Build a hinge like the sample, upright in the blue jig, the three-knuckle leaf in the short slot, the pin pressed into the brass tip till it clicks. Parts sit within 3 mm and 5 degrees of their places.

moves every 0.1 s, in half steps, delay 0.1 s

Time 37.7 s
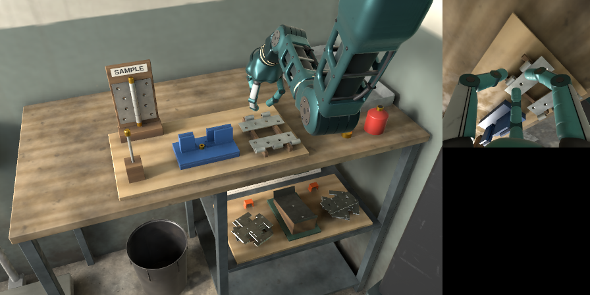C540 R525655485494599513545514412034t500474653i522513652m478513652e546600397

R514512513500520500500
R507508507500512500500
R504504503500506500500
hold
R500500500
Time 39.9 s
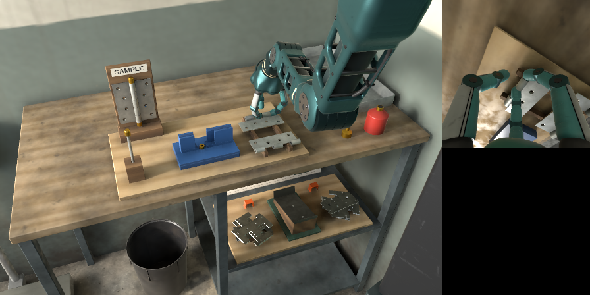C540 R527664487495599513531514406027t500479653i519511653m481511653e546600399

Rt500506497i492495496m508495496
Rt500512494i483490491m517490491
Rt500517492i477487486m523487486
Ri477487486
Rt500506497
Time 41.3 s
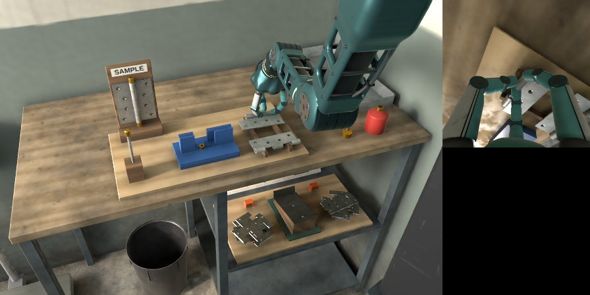C540 R528664487496599513532514406014t500493646i518510652m485509651e546600398

R498490500504498499500t500503498m520489488
R496486497508494500500
R495482495515488499500i478487487
R492482490521484498500
R488478489525478497500
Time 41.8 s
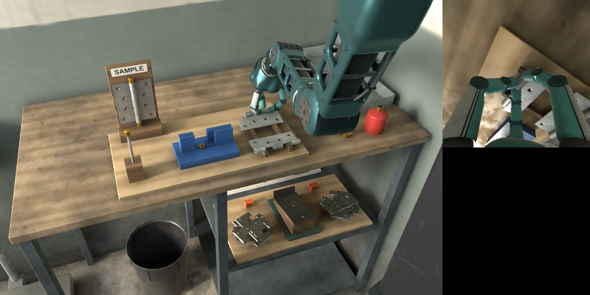C540 R527661487495598521537522410012t500496644i518510651m485509651e547602393

R485478485527476497500
R483478482527476495500
R480480480527476495500
R477478481530476494500
R478478479530478492500
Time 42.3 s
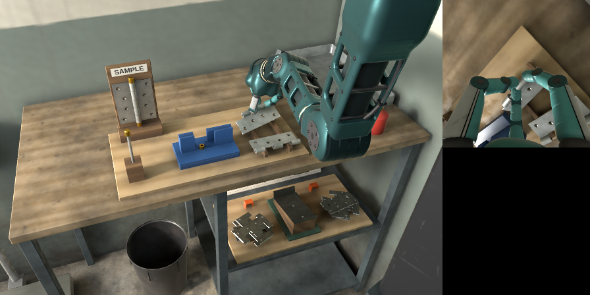C540 R522655484492590543556540427012t500496644i517510651m484509651e548605380

R478478479529478489500
R478480477529478489500
R478478477529480489500
R478478477529482488500
R478478479531482486500
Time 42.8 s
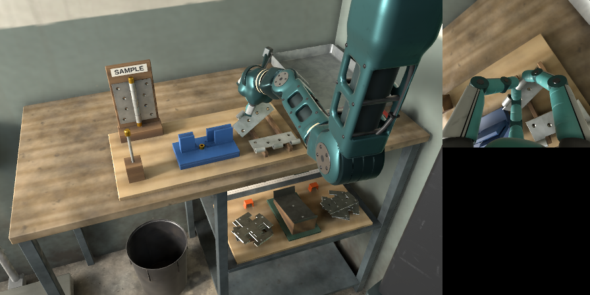C540 R516649478490576564572550452012t500496644i517510651m484509651e550606368

R478478479532484484500
R478476479530484482500
R477476481530486482500
R477476481530486482500
R475476481531486480500
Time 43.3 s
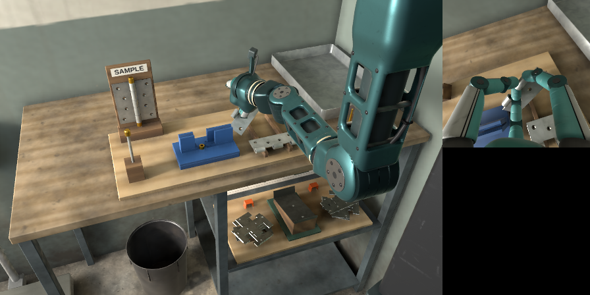C540 R510643474490558581584548476012t500496644i517510651m484509651e553605361

R473474480531486480500
R471474480531488480500
R467474479531488480500
R466474477531486480500
R466474477531486480500
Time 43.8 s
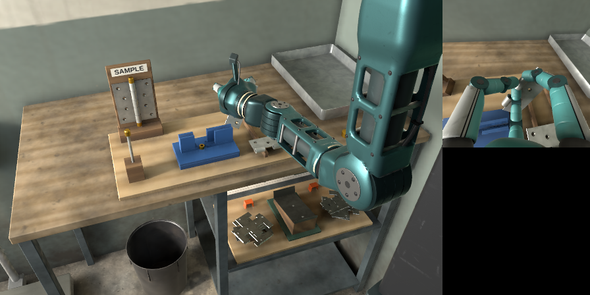C540 R502636468489536593593536498012t500496644i517510651m484509651e556605358

R465474472530486482500
R464476468530488482500
R463480460531488480500
R464488454529486479500
R470494449527486479500
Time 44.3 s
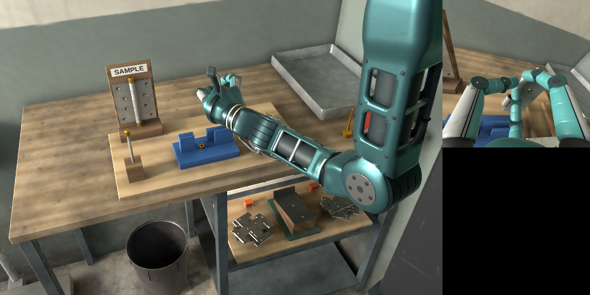C540 R493629460482513597597517516012t500496644i517510651m484509651e559604357

R476502448524488480500
R483506454518492483500
R491508465513494488500
R494506480508496491500
R498502491
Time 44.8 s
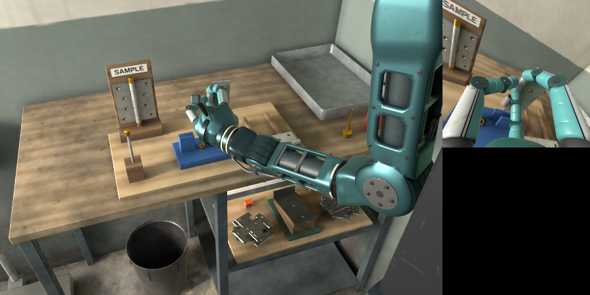C540 R488630449474500597597500526012t500496644i517510651m484509651e563604356

hold
hold
hold
hold
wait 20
R500502500500498500500
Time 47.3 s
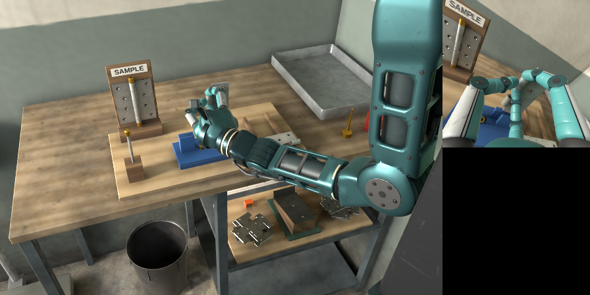C540 R488630448474500597597499526012t500496644i517510651m484509651e564604356

R500504500502496498500
R502506500502494498500
R504508499503492496500
R504514499503494496500
R502518498503496496500
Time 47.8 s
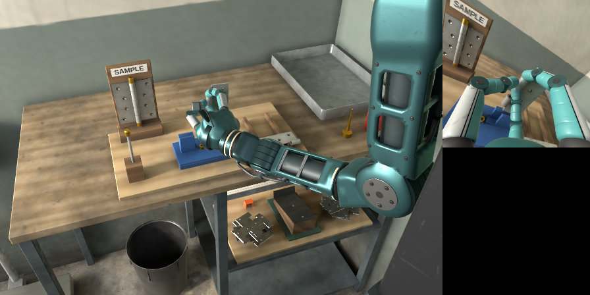C540 R488632448469499595595497531012t500496644i517510651m484509651e562604355

R500520500
R498524500500498500500
R500530500
R500532500500500500500
R500528500
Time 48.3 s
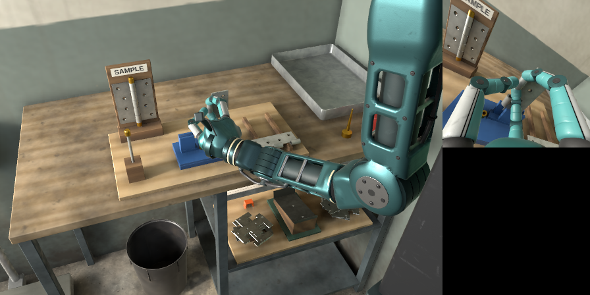C540 R488638448468498595595496532012t500496644i517510651m484509651e560604357

R500522500
R500514500
R500508500
R500504500
hold
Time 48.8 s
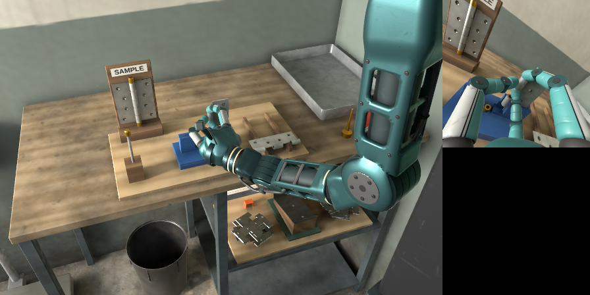C540 R488643448468498595595496532012t500496644i517510651m484509651e558605359

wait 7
Rt500498501i480489488m518490489
R498500500t500490504i490494494m509495495
Rt500482507i501500499m498501500
Rt500481507i504503501m494504502
Ri504503501m493504501
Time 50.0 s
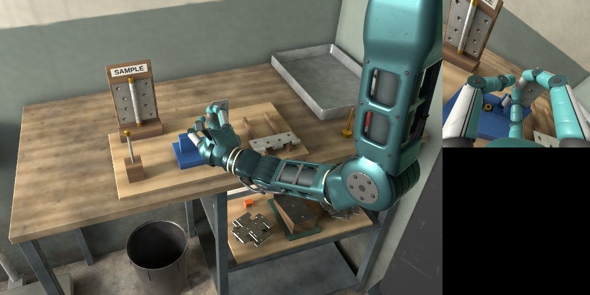C540 R488643448468498595595496532023t500483649i519511651m483510651e558605359

Ri504502502m494504502
Ri502501500m495503501
R500500500
Ri499500500
Rm496502501
R500502500
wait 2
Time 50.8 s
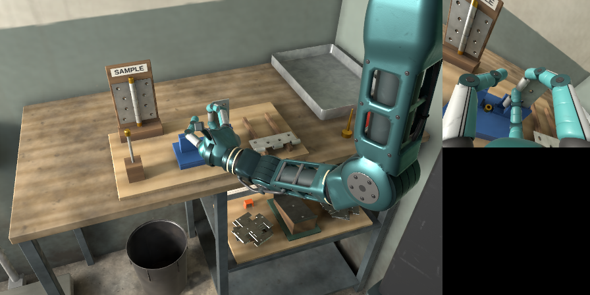C540 R488643448468498595595496532035t500474652i522513653m478513652e558605359

R501500494
R502500488m496502502
R504502480498500500500
R503502476494498501500m501499500
R493506474488496500500m503498499
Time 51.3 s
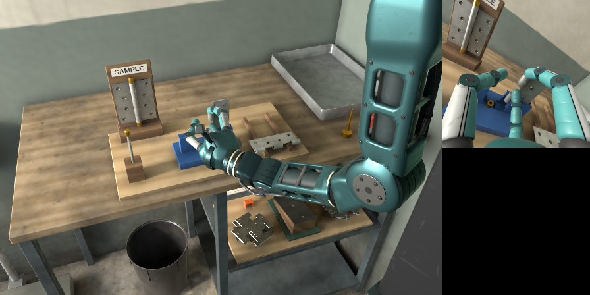C540 R488644444467500595595497533037t500474652i522513653m475515654e561604357

R484508478480496500500
R477514485471496500500
R473516492467496501500
R476518497467500501500
R484516497467502501500
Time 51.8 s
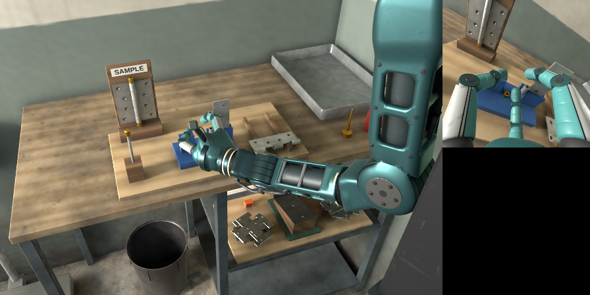C540 R483648441465523591594505535035t500474652i522513653m477513653e564604357

R491514496469504504500
R495512497470506506500
R496512497472508509500
R498510498474508509500
R500510498474508509500
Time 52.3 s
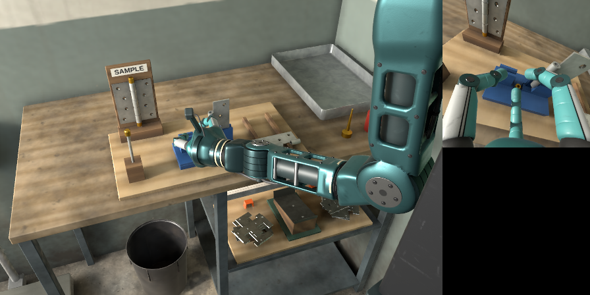C540 R482651440468544584595518526035t500474652i522513653m478513653e563604357

R502508498476510509500
R504508499476510509500
R505508497476510509500
R507508497474510509500
R507510497474512509500
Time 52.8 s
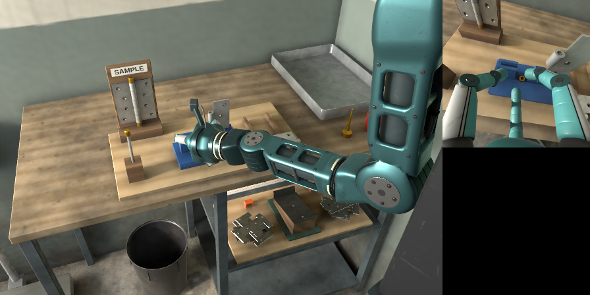C540 R483654439471559576594530513035t500474652i522513653m478513653e563604357

R511510498474514509500
R514512501474514509500
R520512502472516509500
R524512503472518507500
R530510504473522505500
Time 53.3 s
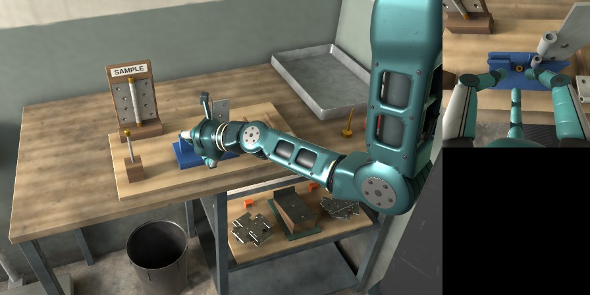C540 R487657439476574563592538492035t500474652i522513653m478513653e562604356

R536510505473526505500
R541508508474528505500
R545504511476530505500
R546502513476530505500
R548500514479532504500
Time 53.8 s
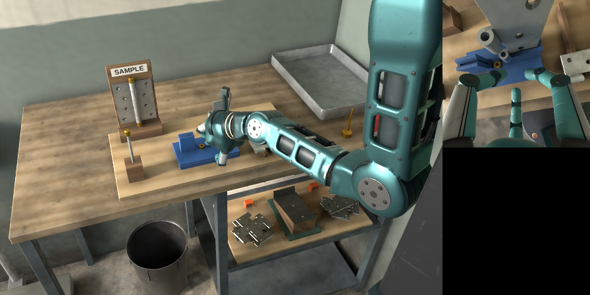C540 R498659441486586550585537461035t500474652i522513653m478513653e561604355

R552498517481532504500
R554498517482532507500
R554496517482532507500
R554494517482534507500
R558492518484534507500
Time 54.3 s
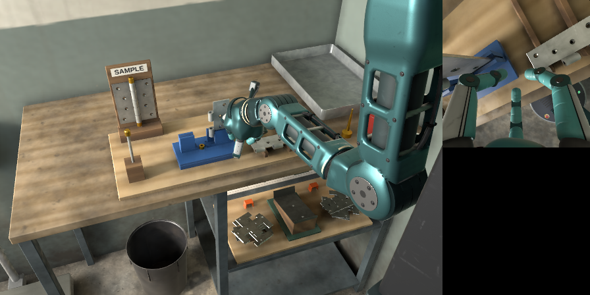C540 R512658445493593537567532433035t500474652i522513653m478513653e558604354

R560494518486534507500
R562496519486532509500
R559498520485532511500
R558500518488530510500
R550502516490526508500
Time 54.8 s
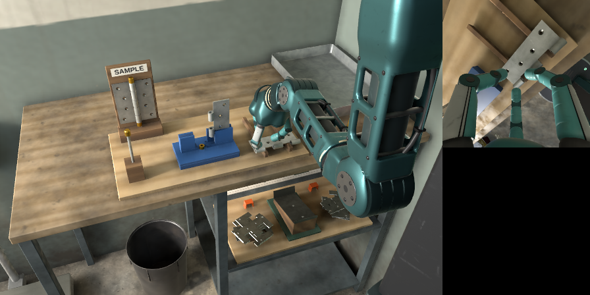C540 R527657450493596527541527413035t500474652i522513653m478513653e554605355

R536502511493518507500
R523502507495512505500
R512500502
hold
hold
